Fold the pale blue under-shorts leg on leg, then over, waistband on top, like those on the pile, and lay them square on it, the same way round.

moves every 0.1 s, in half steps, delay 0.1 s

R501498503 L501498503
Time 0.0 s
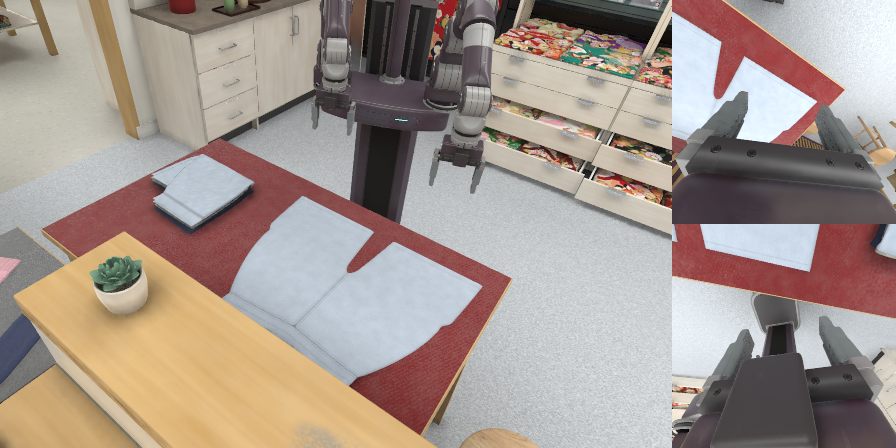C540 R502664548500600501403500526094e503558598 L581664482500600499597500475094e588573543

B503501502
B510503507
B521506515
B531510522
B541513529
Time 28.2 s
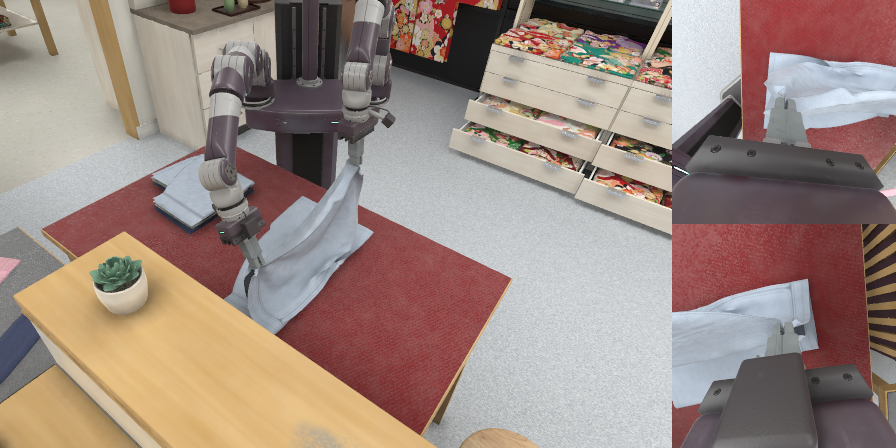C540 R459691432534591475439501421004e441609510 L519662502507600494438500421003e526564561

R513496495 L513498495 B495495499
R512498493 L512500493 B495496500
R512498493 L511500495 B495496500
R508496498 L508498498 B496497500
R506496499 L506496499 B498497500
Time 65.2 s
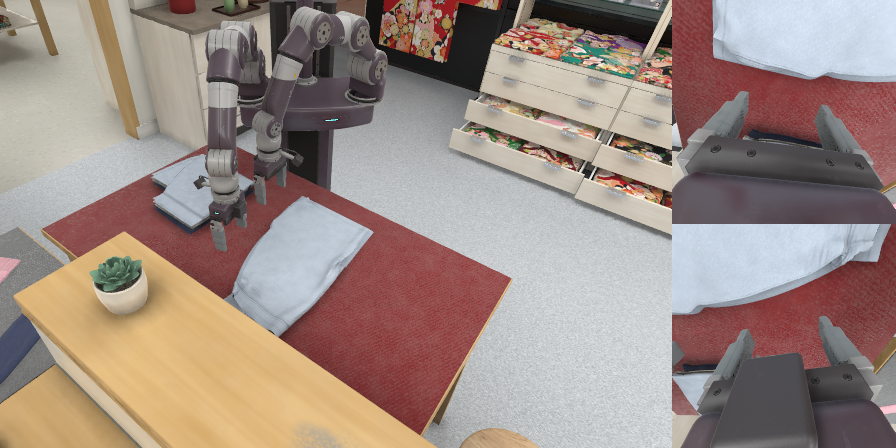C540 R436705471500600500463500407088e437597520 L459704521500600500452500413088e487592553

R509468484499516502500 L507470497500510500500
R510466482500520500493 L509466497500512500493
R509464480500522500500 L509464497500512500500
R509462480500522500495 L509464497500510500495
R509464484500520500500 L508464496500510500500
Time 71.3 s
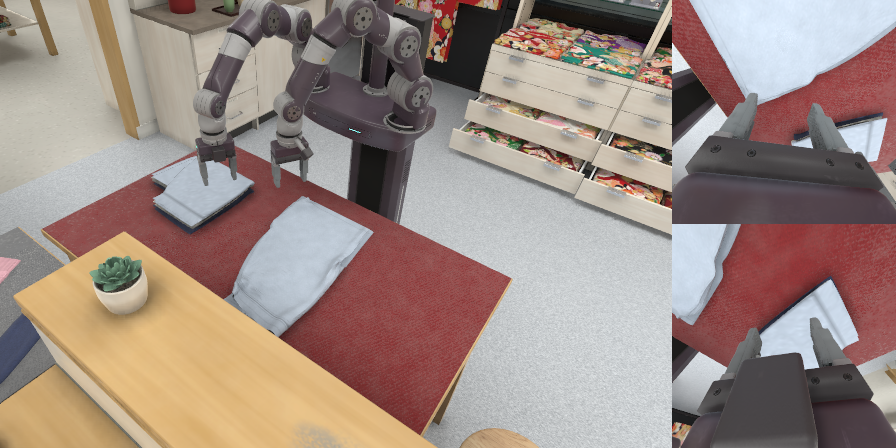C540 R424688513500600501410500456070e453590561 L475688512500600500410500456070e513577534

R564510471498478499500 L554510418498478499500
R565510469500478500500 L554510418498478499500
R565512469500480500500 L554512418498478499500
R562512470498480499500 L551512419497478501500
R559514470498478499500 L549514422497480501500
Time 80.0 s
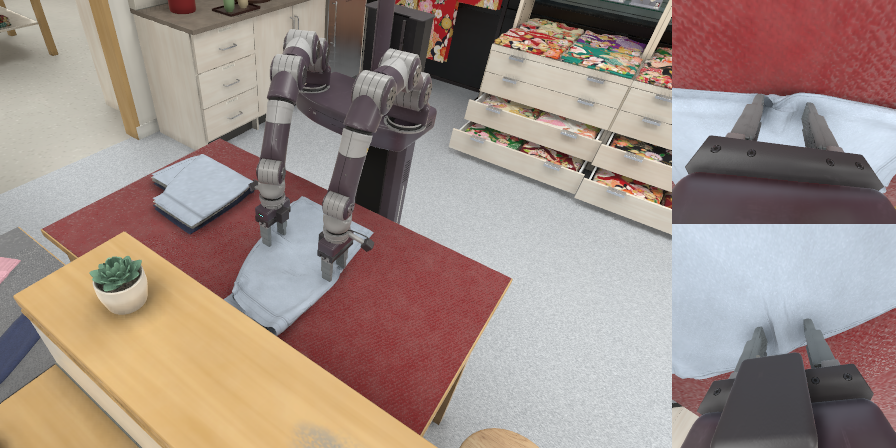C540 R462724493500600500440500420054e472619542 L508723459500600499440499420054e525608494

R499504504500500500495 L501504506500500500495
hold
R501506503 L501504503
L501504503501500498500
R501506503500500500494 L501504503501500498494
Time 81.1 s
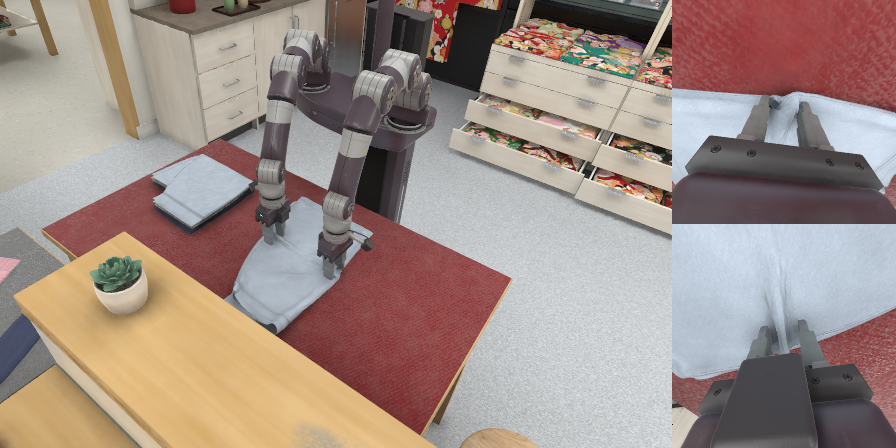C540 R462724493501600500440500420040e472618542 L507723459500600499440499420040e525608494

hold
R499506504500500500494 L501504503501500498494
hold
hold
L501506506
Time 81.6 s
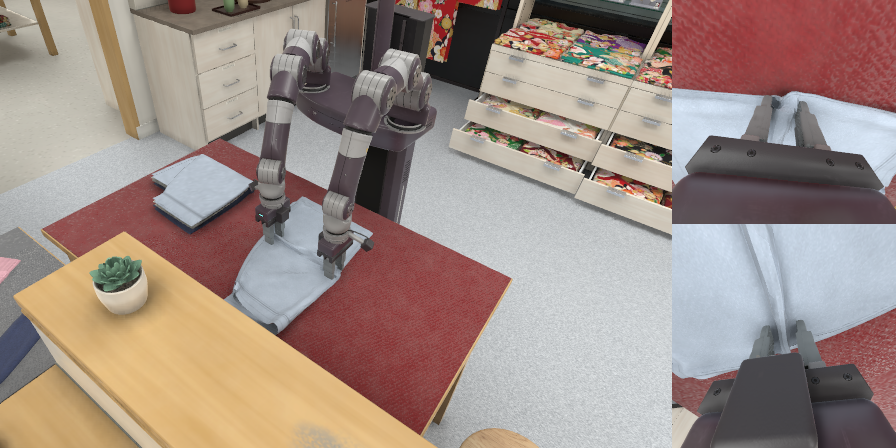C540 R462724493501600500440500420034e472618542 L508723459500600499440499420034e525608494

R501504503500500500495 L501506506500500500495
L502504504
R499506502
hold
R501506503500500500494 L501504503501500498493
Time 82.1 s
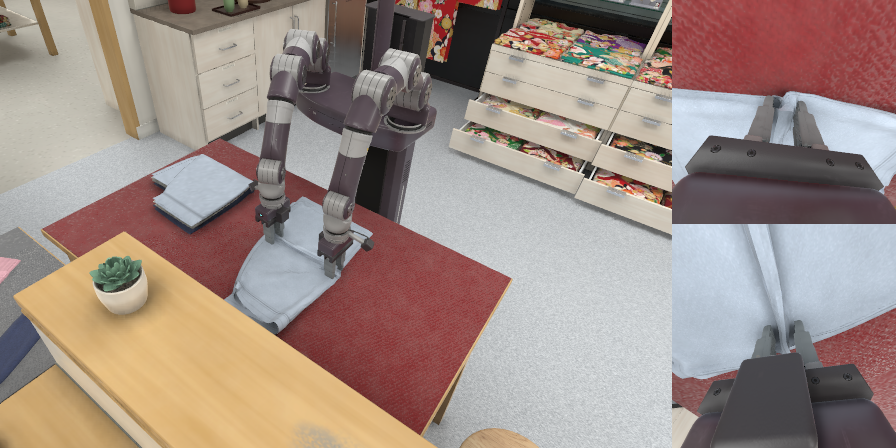C540 R462724493501600500440500420030e472618542 L508723460500600499440499420030e525608494

hold
R499506504
hold
R499504504500500500494 L502506504500500500495
hold
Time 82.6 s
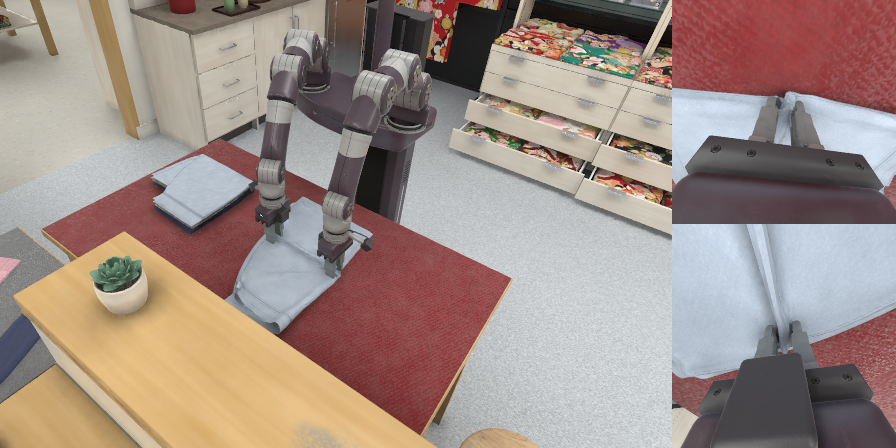C540 R462724493501600500440500420019e472618542 L507723459500600499440500420019e525608494

R501506503 L502504504
hold
R501506503500500500495 L502504504501500498494
hold
hold
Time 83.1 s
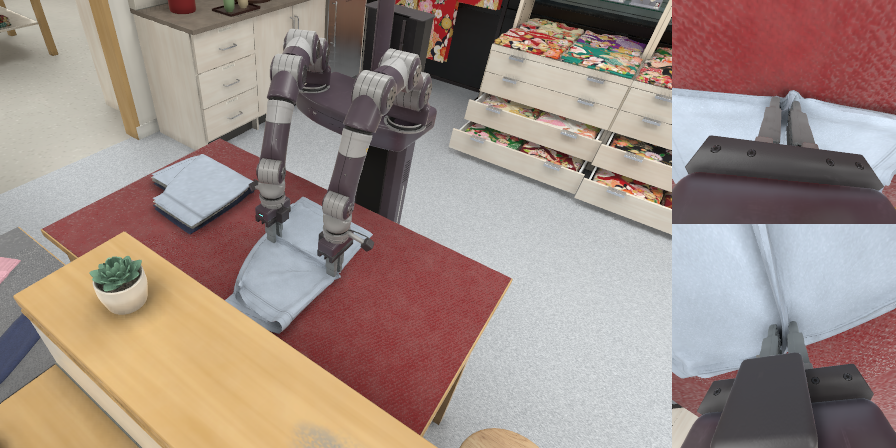C540 R462724493501600500440500420015e472618542 L508723459500600499440500420014e525608494

hold
R498506503500500500493 L501506503500500500493
R498504503500500500493 L501506503500500500493
hold
R501506503
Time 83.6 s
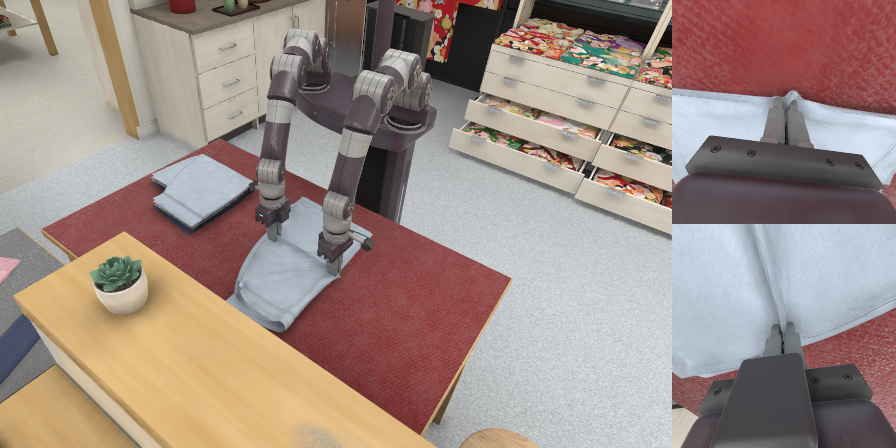C540 R462724493501600500440500420008e472618542 L508723459500600499440500420007e525608494

L502504504
hold
hold
R499506504
hold
hold
hold
hold
hold
hold
L501506503
hold
L499504504
hold
R499508504
hold
R499506504
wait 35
R499506504500500500506 L501504503502500501507
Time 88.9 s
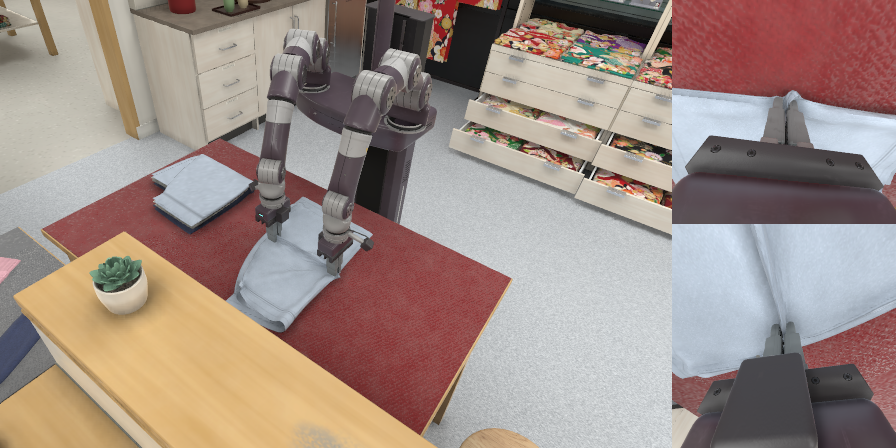C540 R462724493501600500440500420008e472618542 L508723460500600499440500420007e525608494

hold
hold
hold
R499506504502500501508 L502504504500498500507
hold
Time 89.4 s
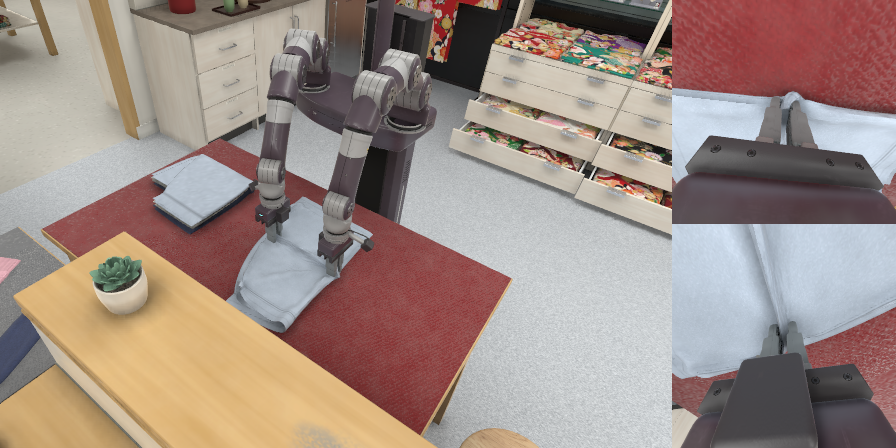C540 R462724493500600499440500420021e472618542 L508723459500600500440500420020e525608494

R501504503
L501502503
R499504504500500500507 L501502503501500498508
hold
hold
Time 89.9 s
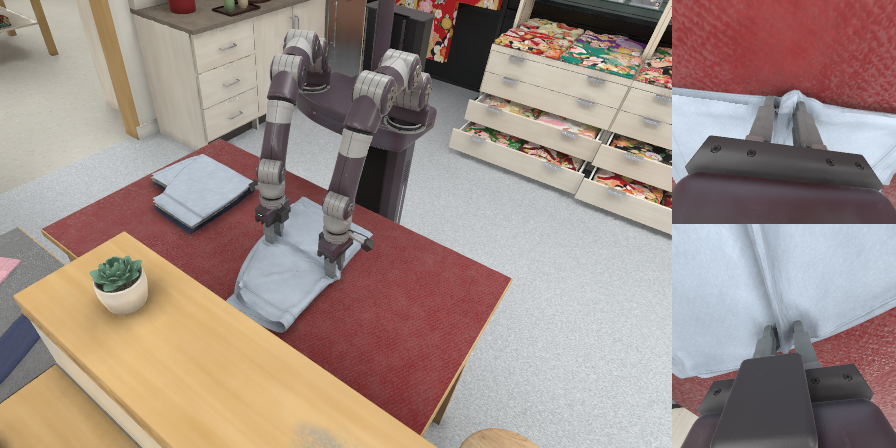C540 R462724493500600500440500420028e472618542 L508723459500600500441500420028e525608494

hold
R501506506500498500507 L501504503500500500507
hold
R501504506
L501502503
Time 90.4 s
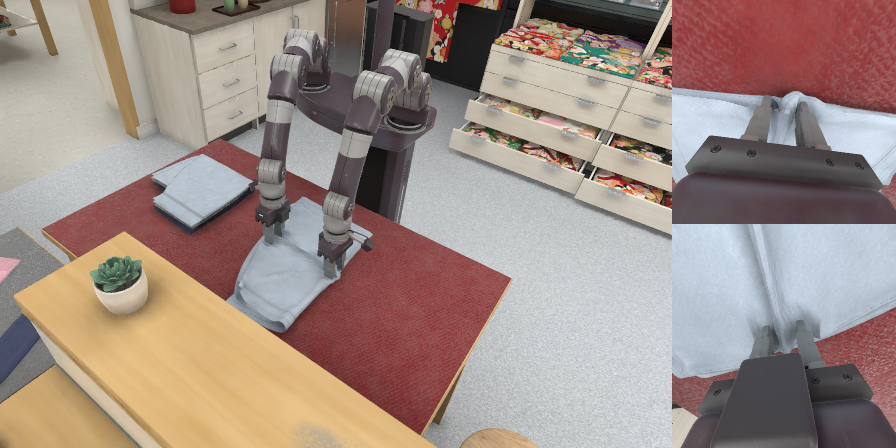C540 R462724493500600499441500420034e472618542 L508723459500600500441500420034e525608494

R501504503500500500508 L501502503500500500507
hold
hold
hold
R499506504501500498507 L501504503500500500508
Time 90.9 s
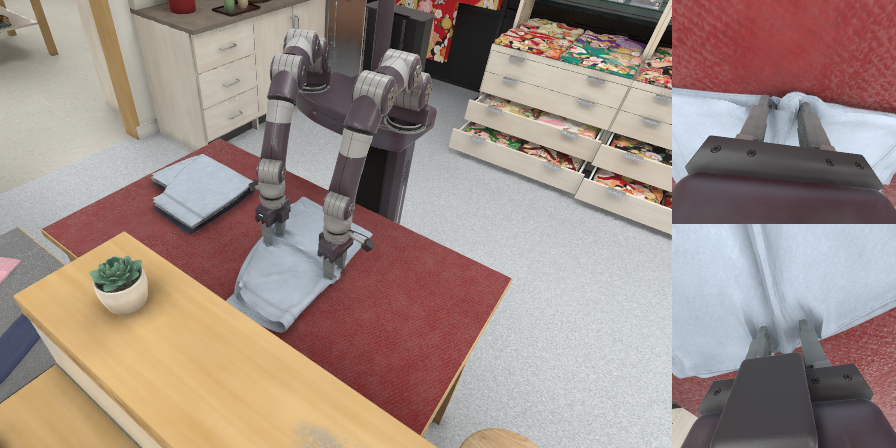C540 R462724493500600499441500420042e472618542 L508723459500600500440500420041e525608494

hold
R501504506 L501502503
hold
R499504504500500500507 L501502503499500497507
hold
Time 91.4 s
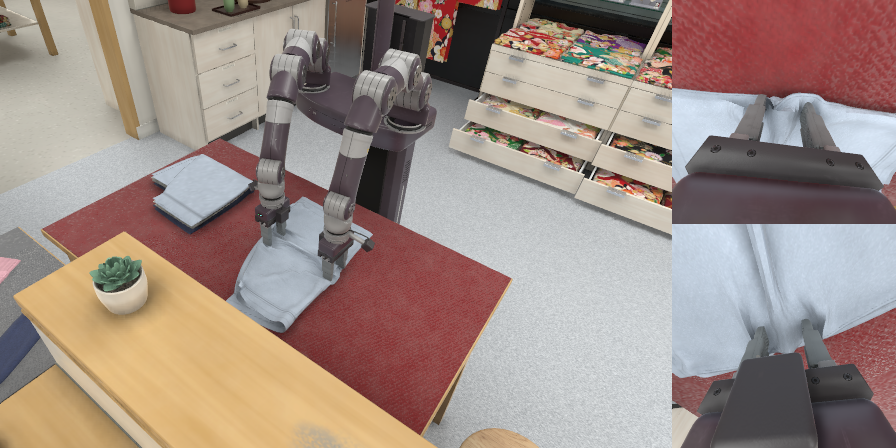C540 R462724493501600500441500420055e472618542 L508723460500600500440500420055e525608494

hold
hold
R502504504502500501508 L501502503500500500508
hold
hold
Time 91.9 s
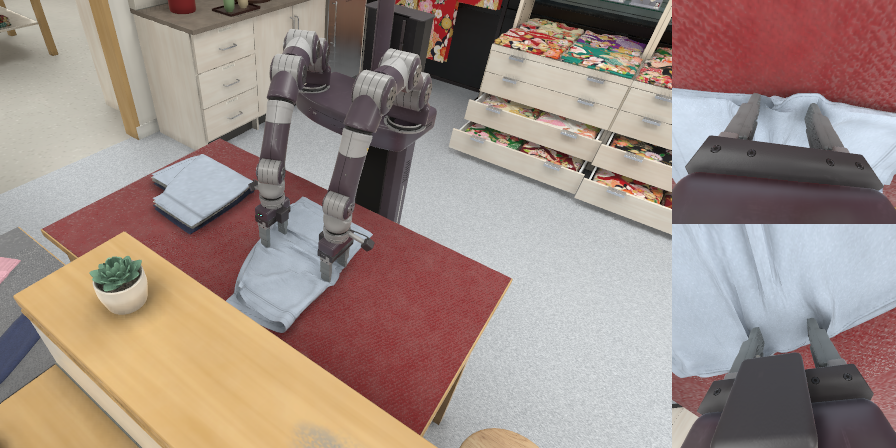C540 R462724493500600500440500420063e472618542 L508723460500600499440500420063e525608494

hold
R499504504500500500507 L499502502500500500507
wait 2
L501504503
hold
L501502503
hold
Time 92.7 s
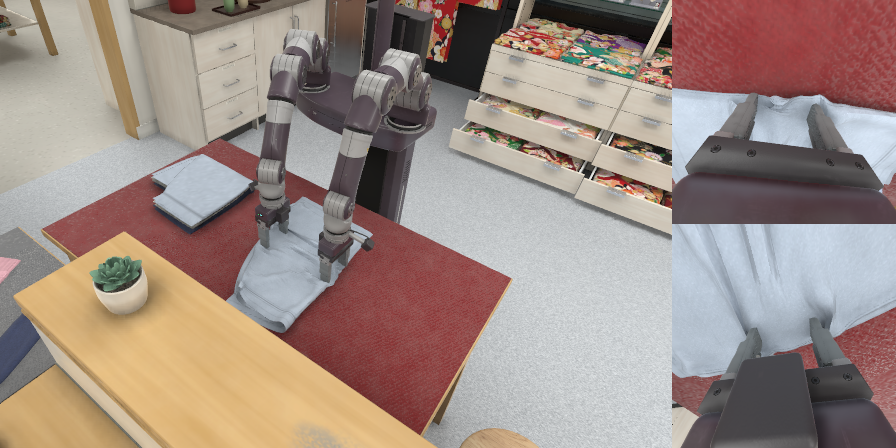C540 R462724493500600500440500420069e472618542 L508723460500600499440499420069e525608494

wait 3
R501498506 L499494502501500498500
R501490506 L499486502503500499500
R499482504498500499500 L499480502
R498474503495498497494 L502476501500500500493
R494474505492494490495 L503474499
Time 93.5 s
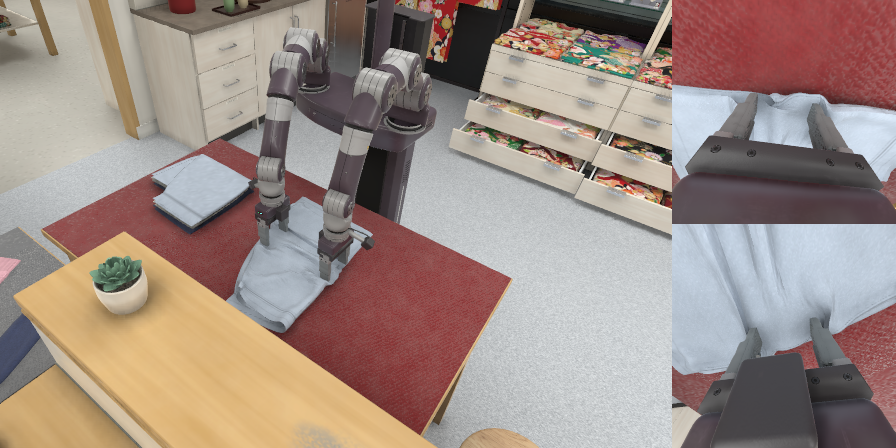C540 R462722493501600499440500420070e472616542 L508721459500600501440501420066e526607495

R491476506488490482492 L504476498500498500497
R488480507485486475500 L505484496
R485484507486486474495 L503490495500500500495
R487490505485486475500 L505494493
R488494507487488477495 L506496495500500500495
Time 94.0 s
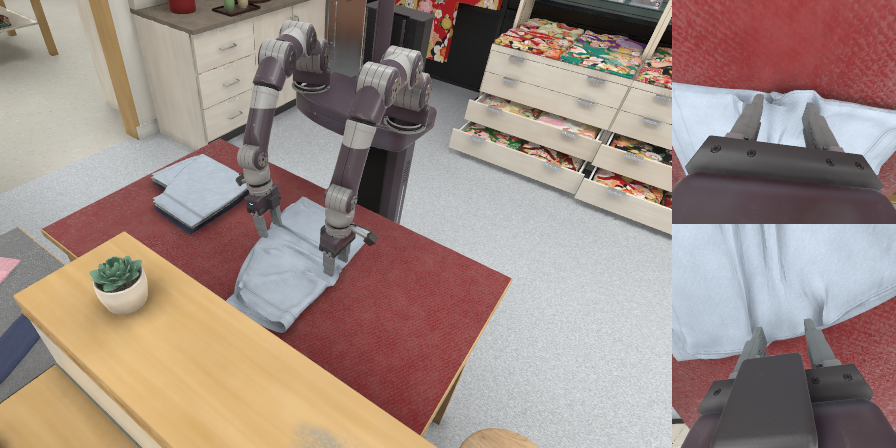C540 R459717494520597489449500414055e465611546 L509716458500600501441500420055e527603495

R491496506489490480500 L505498496
R494496505491492484500
L500498500
R499498502
hold
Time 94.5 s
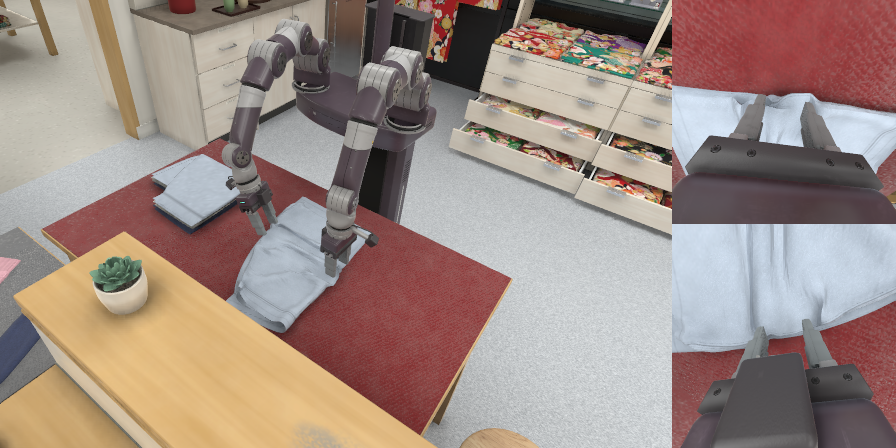C540 R458716495533593483455500411050e458612549 L509716457500600501441501419050e528604495

hold
L501498503
R498502503498504496500 L501502503498500499500
R495506504496506492500 L501506503
R495508504496508492500 L498508503
R498508503499506494500 L498508503
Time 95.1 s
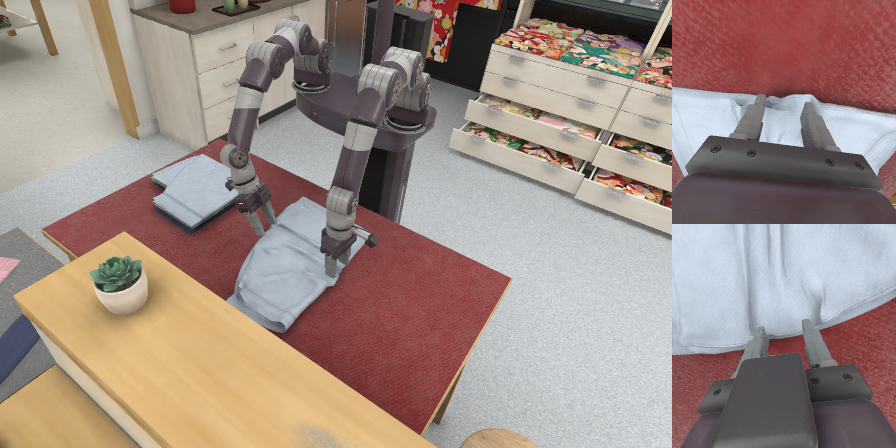C540 R457717495536591480452500412050e457613549 L509717457500600500441500419050e527604494

R498508503499502497500 L499508502
R498510503 L501508503
R497510505 L501510503
R498510503 L501510503
R499510502 L501510503
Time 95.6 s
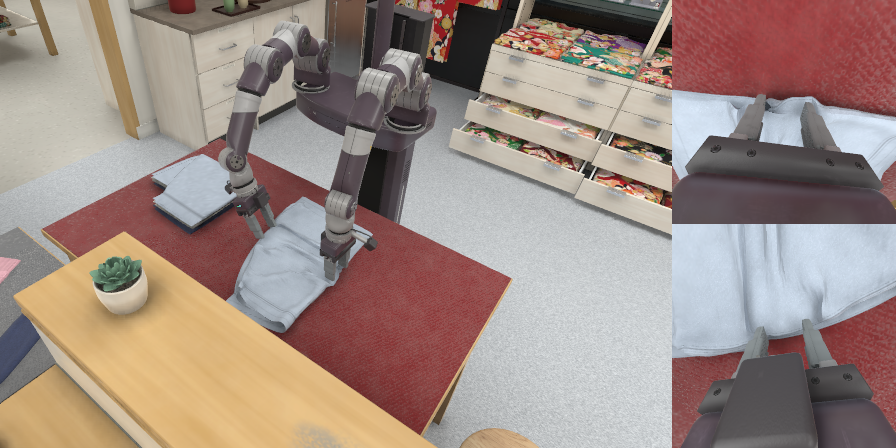C540 R456720495537591479451500413050e455616549 L509720457500600500441500419050e527606494

R501510503 L501508503
R501508503 L499506502
R501506503 L499506502
R501504503 L501506503
R501504503 L501506503
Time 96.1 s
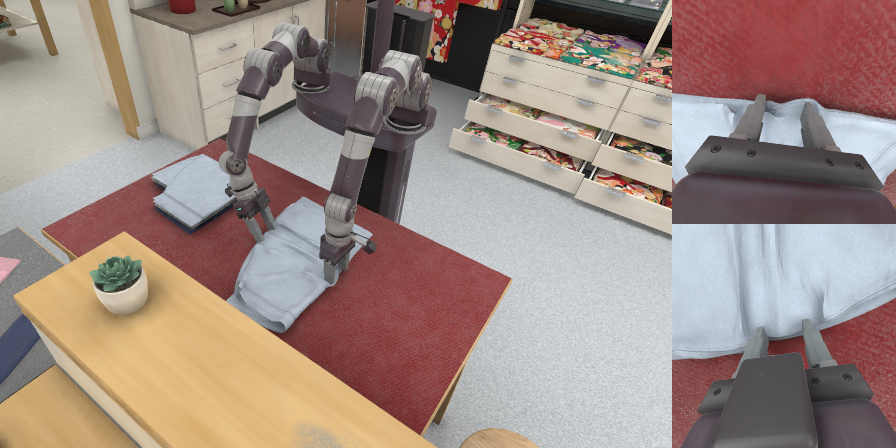C540 R456723495537591479451500413050e455618549 L509723457500600500441500419050e526609493

R499504502 L501504503
R501498503 L501498503
R501496503
hold
hold
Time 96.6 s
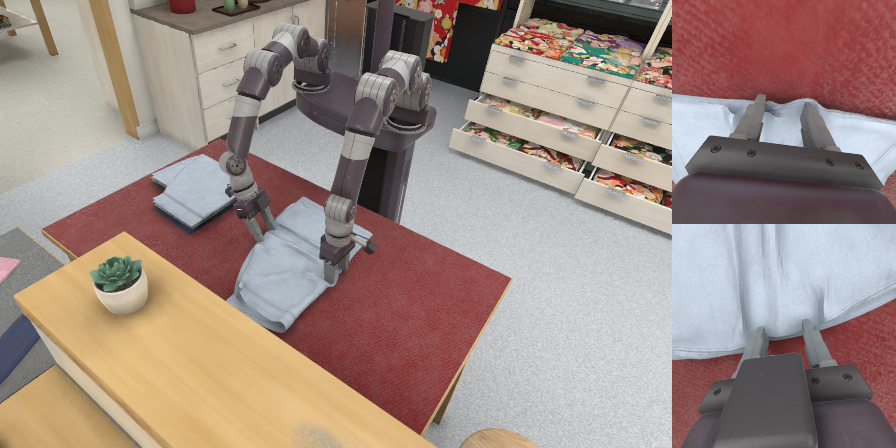C540 R456723495537591479451500413050e455619549 L509723457500600500441500419050e526609493

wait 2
R500500500
R503502499 L501500503499502502500
R506504499 L499502504
R504506501 L499504504
L499504502
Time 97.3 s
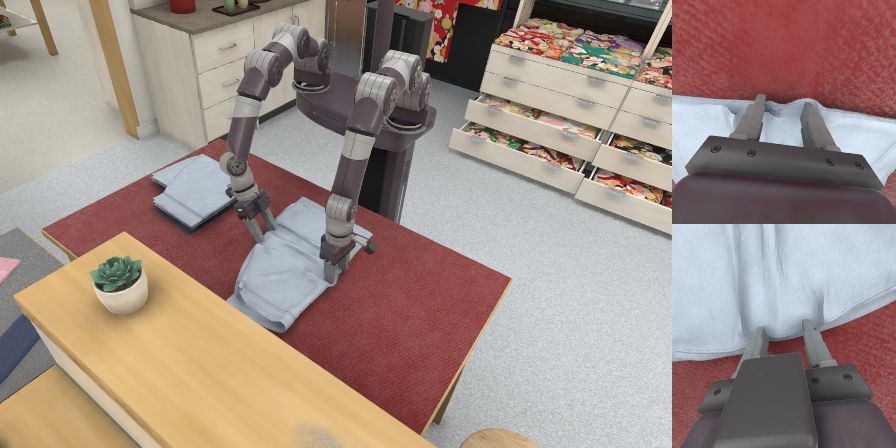C540 R457723495537591479451500413050e455619549 L509723457500600500440500420050e527609493

R502506501
L501504503
hold
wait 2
R502504501499502502494 L501506503500500500495
hold
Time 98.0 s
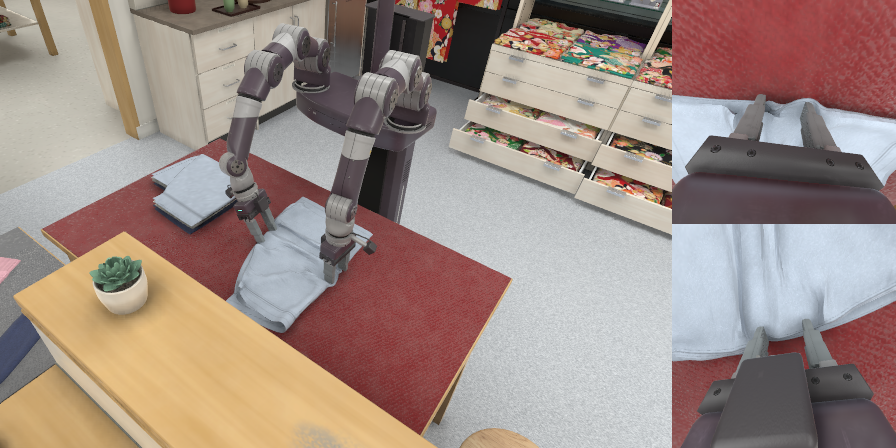C540 R457723495537591480451501413050e455619548 L509723457500600500440500420050e527609493

R500506500497500501500 L499504502
hold
R500504500497500501497 L500504500498500499496
hold
R501506498499500502495 L499504502500500500495
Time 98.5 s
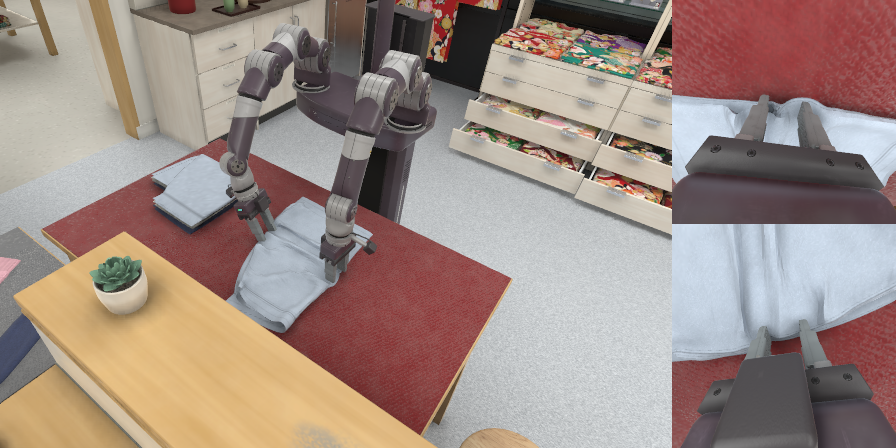C540 R457723495537591480451500413042e455619548 L509723457500600500440500420042e526609493

hold
R501504498499500502495 L500504500500500500496
hold
R500504500497500501496 L499506502498500499495
hold
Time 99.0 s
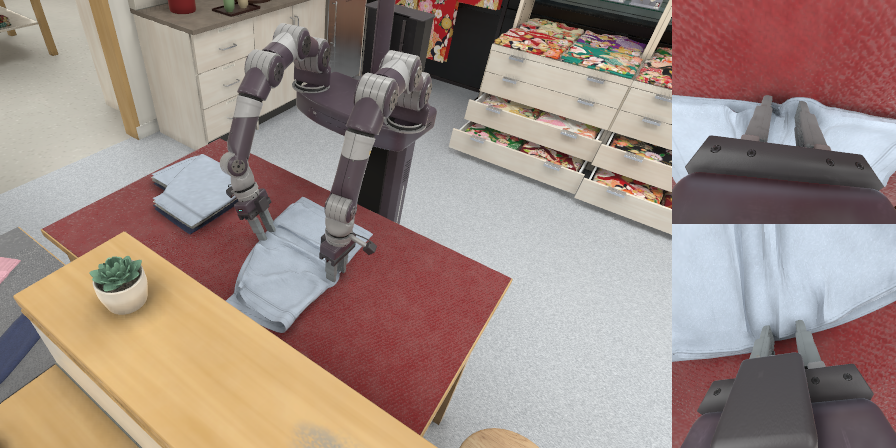C540 R457723495537591480451501413033e455619548 L509723457500600500440500420034e526609493

L501504503
hold
hold
R500506500497500501507
R500508500497500501514
R502508501
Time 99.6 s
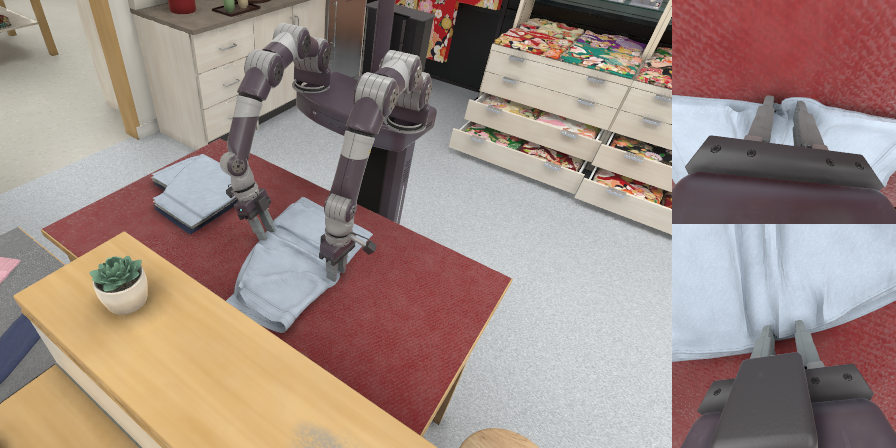C540 R457723495537591479451500413036e455619548 L509723457500600499440500420029e526609493

R502508504500502500507
hold
R504508505500500500500
hold
R504506505
R504500505
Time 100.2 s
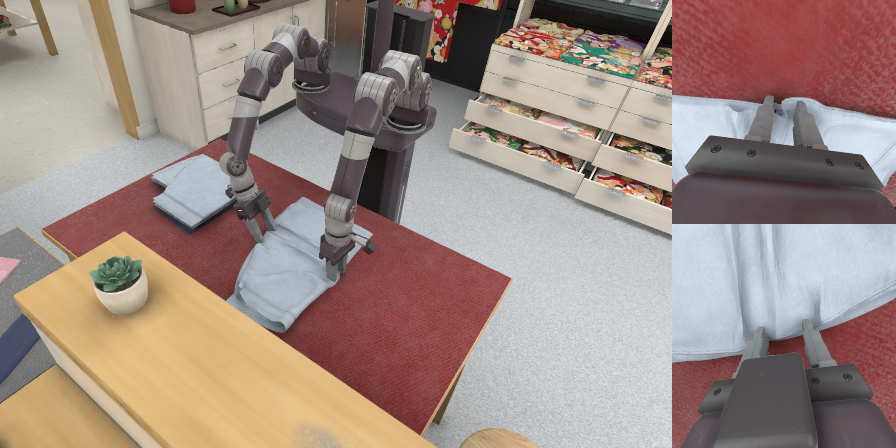C540 R456723494537591479450500413050e455619548 L509723457500600500440500420029e526609493

R504494505
R503490499502500494500
R502490497503500488500
R502494497504500483500
R504496498504500483500
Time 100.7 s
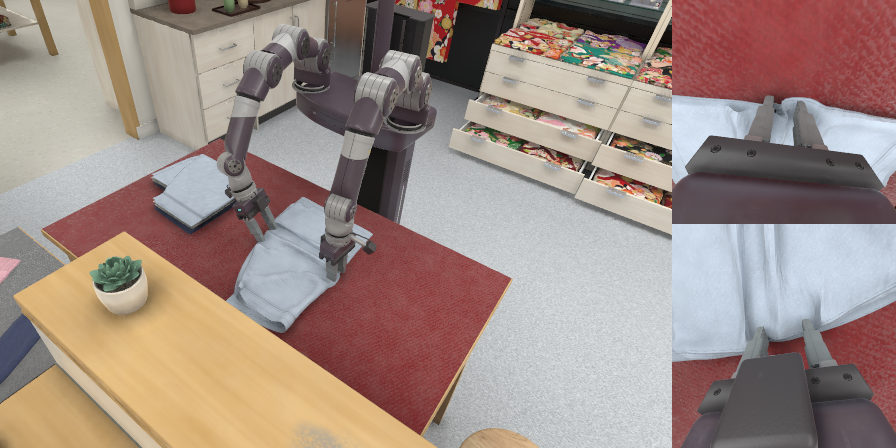C540 R457722494542589480451504413050e454620548 L509723457500600500440500420029e526609493

R503502499
R500506500
R502506501
hold
R501504503
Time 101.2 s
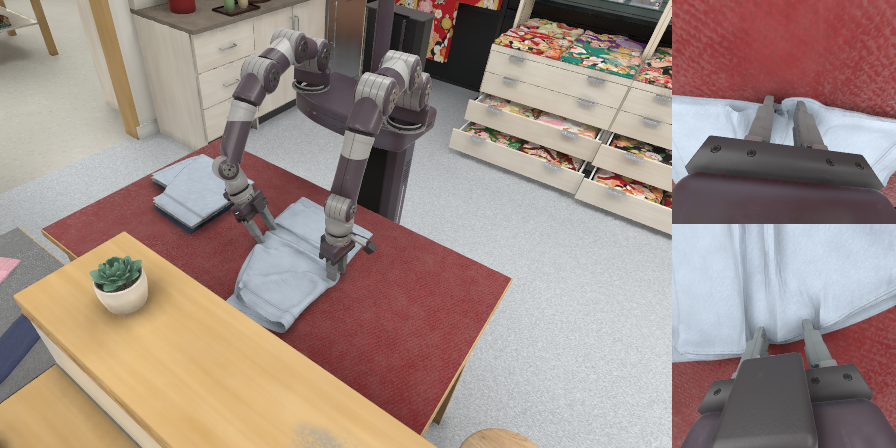C540 R457722494547586481451508413050e453623548 L509723457500600499440500420029e526609493

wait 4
R501504503501500498500
R502506501
R502508504503500499495
hold
R503506507503500499494
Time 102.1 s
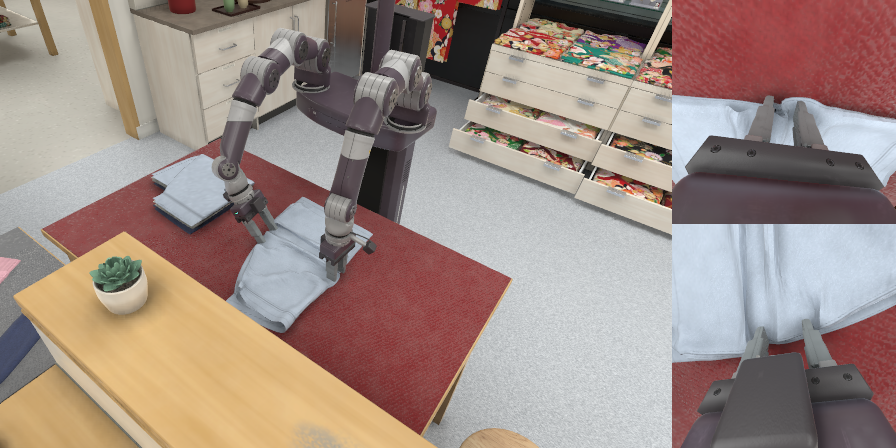C540 R457722493547586481451508413046e452624548 L509723457500600499440500420029e526609493

R505506511
R507506512503500499497
R507506512
R507506512504500498494
R507506512
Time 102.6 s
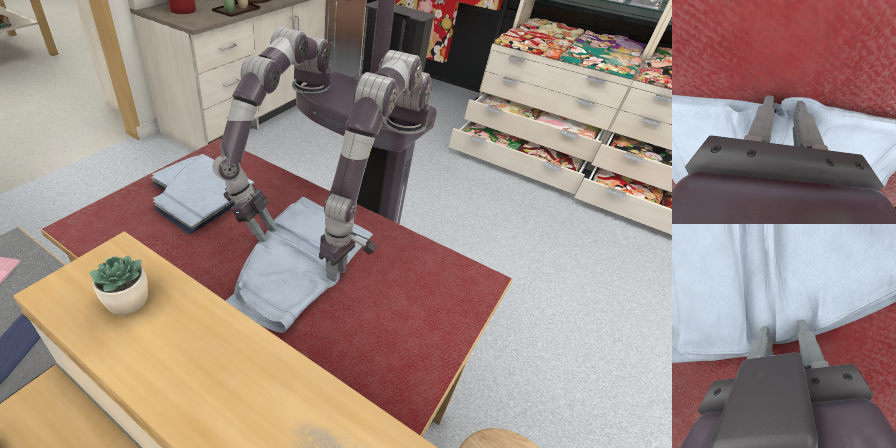C540 R458723494547586481451508413038e453623548 L509723457500600500440500420029e526609493

R505506511503500499497
R504506512
R505506513503500499494
hold
R505506511503500499496
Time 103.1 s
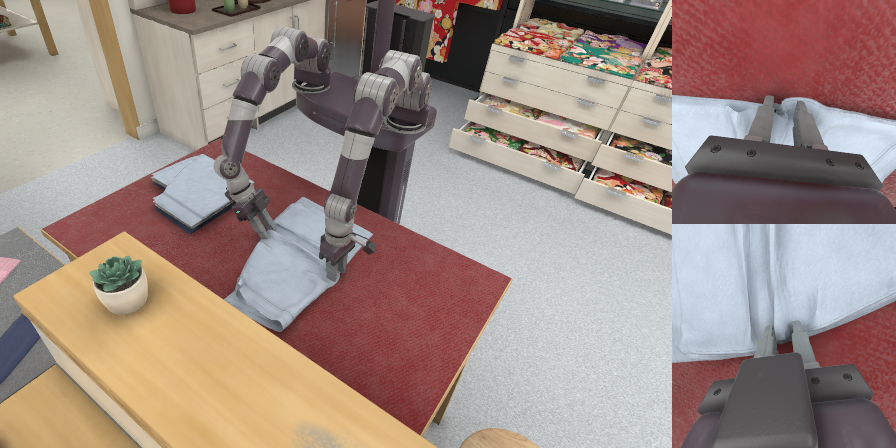C540 R458723495547586481450508414025e453622549 L509723457500600500440500420029e526609493

R507506512
hold
hold
hold
hold
R505508511502498497494 L501504503500498500493
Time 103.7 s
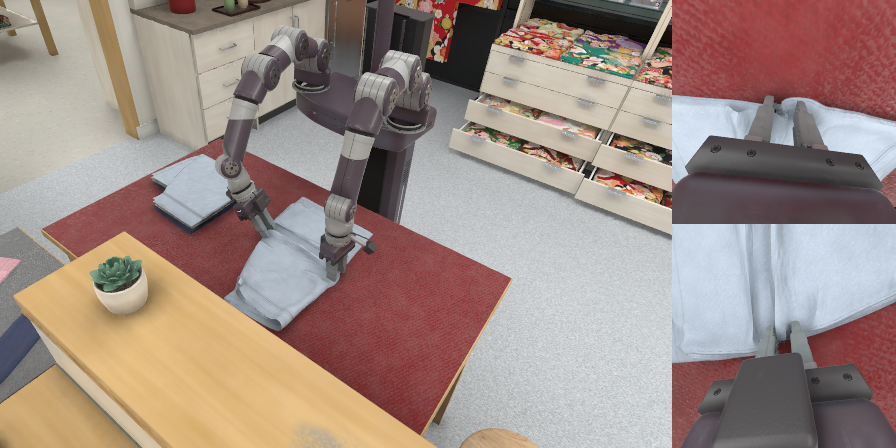C540 R459723496547586481450508414021e453622549 L509723457500600500440500420029e526609493

R507508512 L502506504
R505508513504498498496 L502506504500498500493
R505508513 L502504504
R504506512503500499494 L502504504500500500494
R504506512503500499494 L504504505
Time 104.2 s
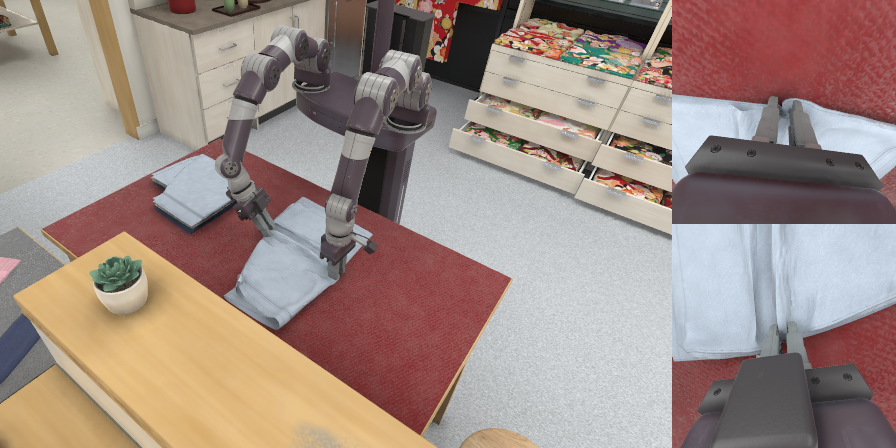C540 R459723497548586482451509413013e453622549 L509723457500600500441500419019e526609493

R505506511503500499495 L503502507500500500493
R505506511503498499495 L503502507500500500493
R505506511
hold
R503506509503500499500
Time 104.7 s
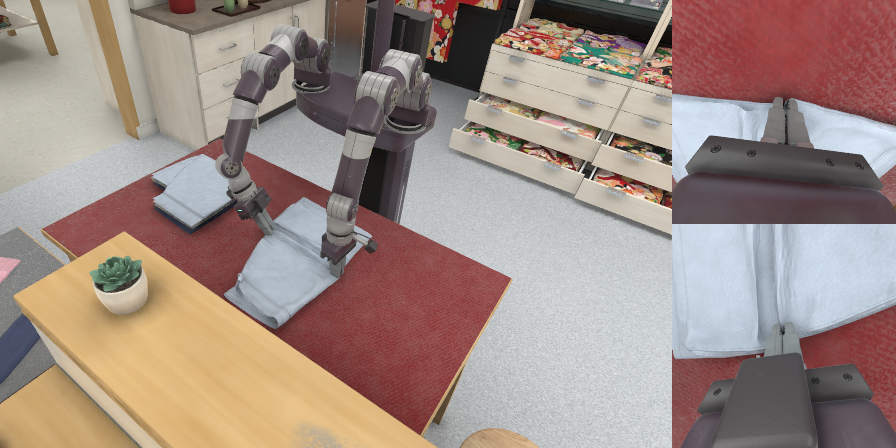C540 R459723498548586482451509413005e453621549 L510723458499600500441499420007e527608493

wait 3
R502498508503500502500 L502496504
R502490508502502504500 L502488504501500498500
R502480504501502506500 L502478504
R501472503501502506500 L501472503
R499468502503502507500 L501466503500500500495
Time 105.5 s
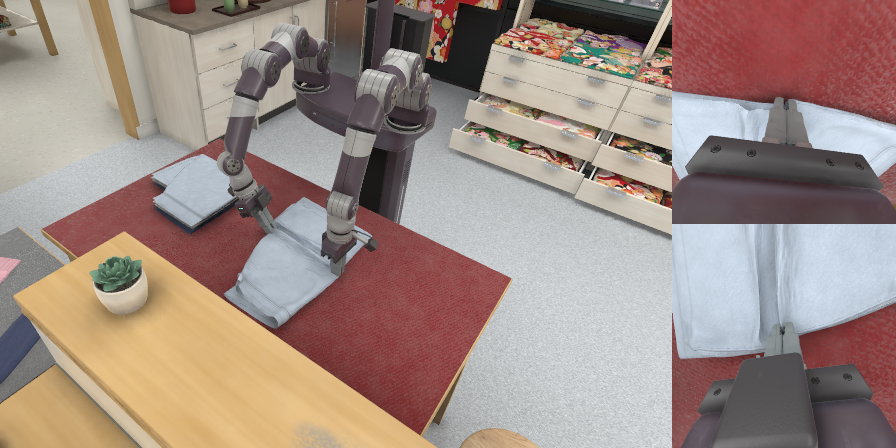C540 R460721498546587482450509414005e454618549 L510721458500600500441500420004e527606494

R499466502503502507500 L501464503
R500462500502504508500 L501460503
R500458500502504508500 L502458501
R499458502502504508500 L502456501
R499458502500504510500 L501456503
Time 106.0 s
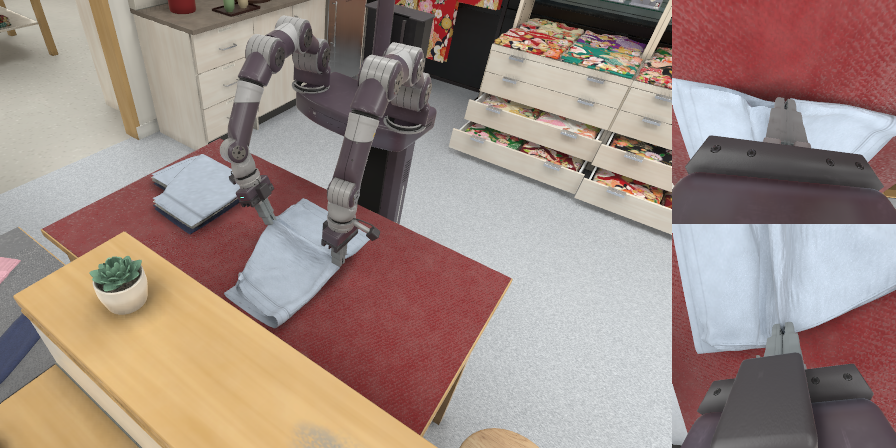C540 R460712498539590483447507416005e457609551 L510712458500600500441500420003e528599497

R497458501500504510500 L501456503
R497458501502504508500 L501458503
R500460500502504508500 L501460503
R500464500502504508500 L501462503
R499468502503502507500 L501466503
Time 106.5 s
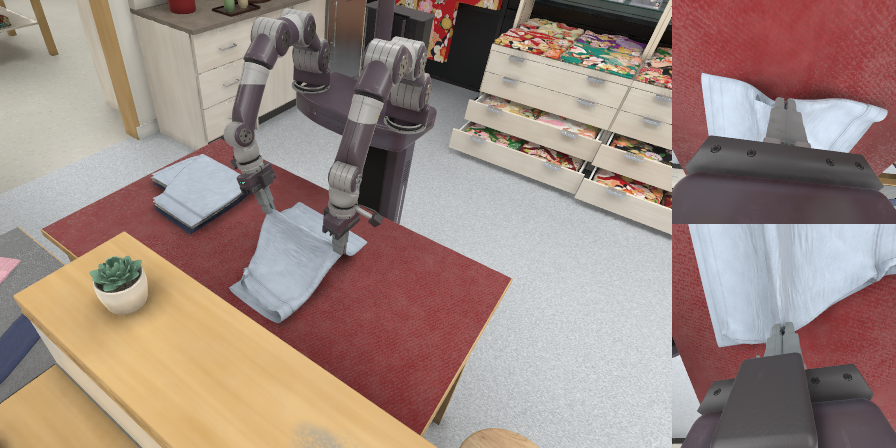C540 R459701497531593482443503418005e461599554 L510701459500600500441500420003e530591500

R499470502501502506500 L501470503
R499476502501502506500 L501474503
R499480502499502504500 L501480503
R501488503 L502488501
hold
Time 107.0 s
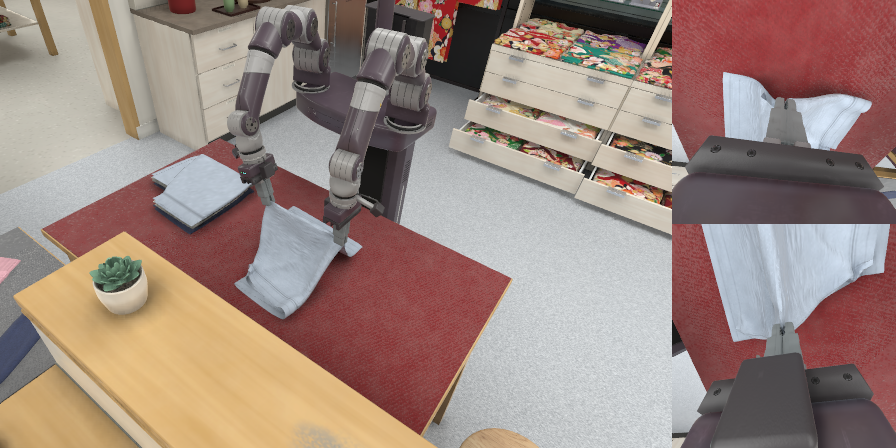C540 R459695497525595483441501419005e463593556 L510694459500600500441500420003e531587503

hold
hold
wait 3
R499496502 L501494503
R499488502e499490497 L501486503e498492499
R499476504e499478497 L501476503e497480498
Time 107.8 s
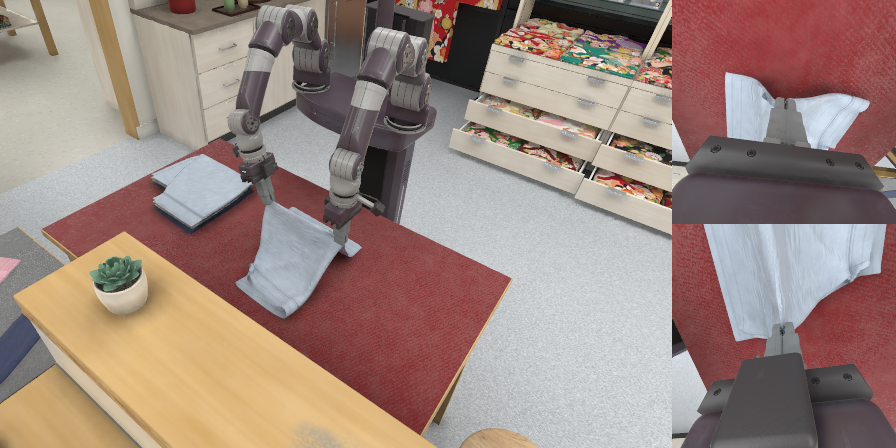C540 R459694497525595483441501419005e463593556 L510693459500600500441500420003e532587503

R499464504e498468499 L499466502e498470496
R501456503e500462500 L499456504e498462499
R499446502e500454500 L501446503e499454502
R501442503e502450501 L501442503e501450503
R499448504e500454500 L501448503e498454499
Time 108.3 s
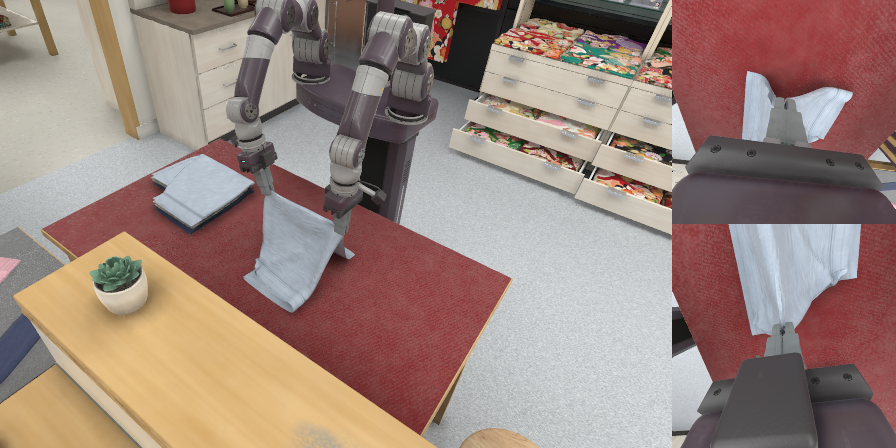C540 R459684497525595483441501419005e463583556 L510683459500600500441500420003e532577503

R501452503e498458499 L501452503e498456499
R499454502e499458497 L501454503e498458499
R501454503e499458497 L501454503e498458499
R499454504e498458499 L501454503e498458499
R501456503e499460497 L501456503e498460496
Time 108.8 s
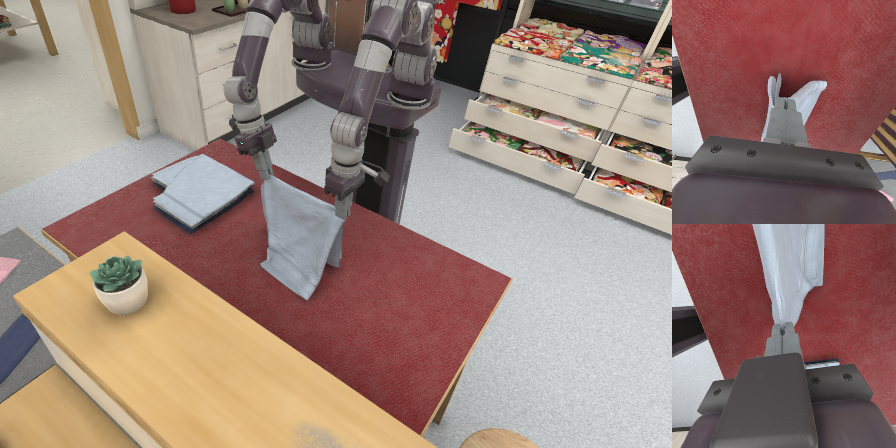C540 R459672497525595483441501419005e463571556 L510671459500600500441500420003e532565503

R501454503e499458497 L501454503e498458499
R501454503e499458497 L501452503e498458499
R499456504e498458499 L501454503e498458499
R499456504e498460499 L501454503e498460499
R499456502e498462499 L501456503e498462499
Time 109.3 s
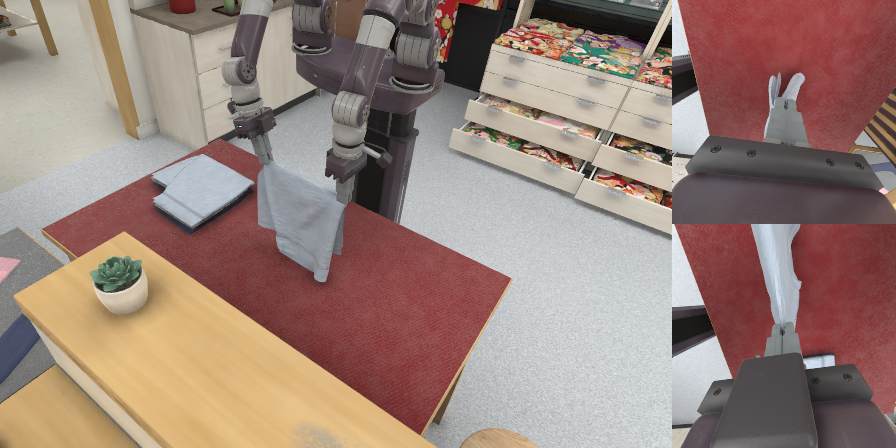C540 R459660497525595483441501419005e463559556 L510659459500600500441500420003e532553503

R499458502e499462497 L501458503e498462499
R501456503e499460497 L501458503e498460496
R499456504e499458497 L501456503e498460496
R499462504e498462496 L501462503e496464495
R499472504e498474496 L501470503e496472495
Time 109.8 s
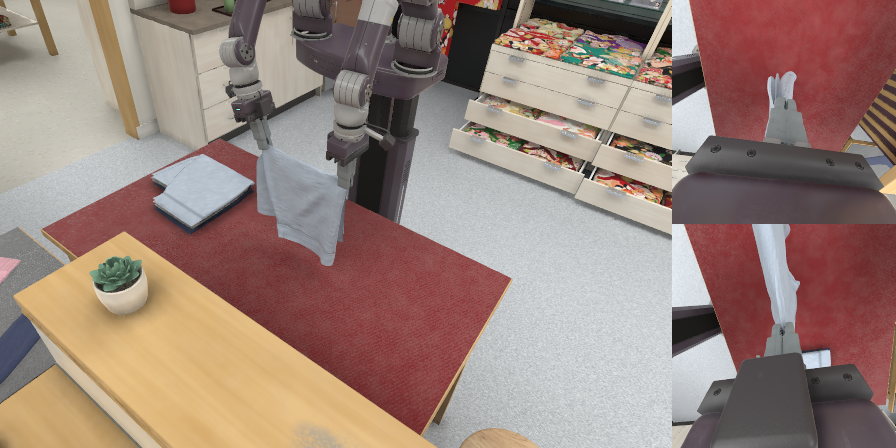C540 R459649497525595483441501419005e463548556 L510648459500600501441500420003e532542503

R501484503e499486497 L499482502e498486496
hold
L499496504
hold
hold
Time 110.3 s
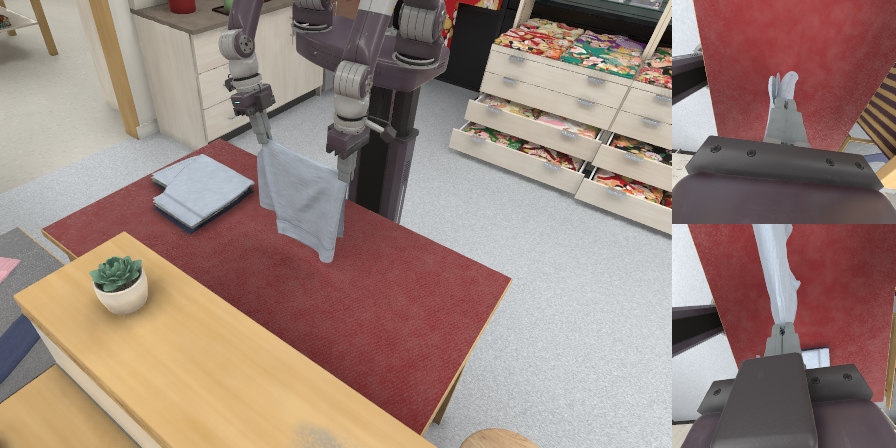C540 R459646497525595483441501419005e463544556 L510645459500600500441500420003e532538503

hold
hold
hold
hold
hold
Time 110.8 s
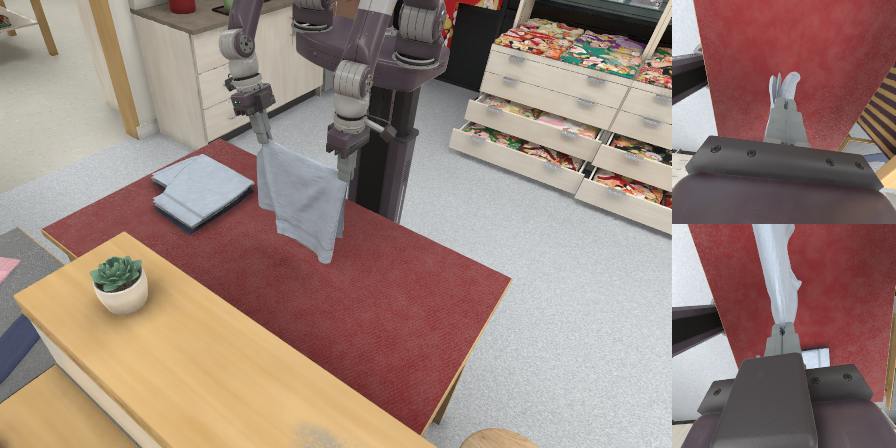C540 R459646497525595483441501419005e463544556 L510644459500600500441500420003e532538503

hold
hold
hold
hold
L501498503
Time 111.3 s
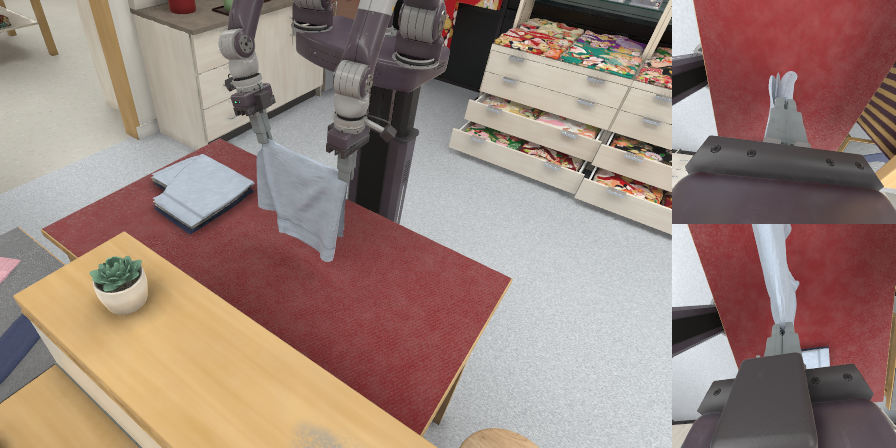C540 R459646497525595483441501419005e463544556 L510644459500600500441500420003e532538503

hold
hold
hold
hold
hold
